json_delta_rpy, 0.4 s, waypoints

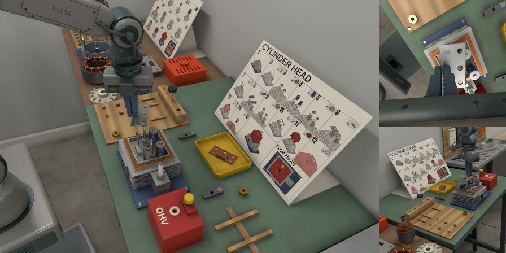R 430 -50 981, 1 0 -100, 84 -55 1, 3. Base. Camera 188 -606 1454, 46 59 -66, 81 -58 5

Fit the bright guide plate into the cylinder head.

{"arm": {"position": {"x": -11.4, "y": -34.9, "z": 11.9}, "rotation": {"roll": -0.2, "pitch": 0.0, "yaw": 17.5}, "grip": 0.00}, "base": {"forward": -0.1, "left": 0.0, "turn_left": 0.0}}
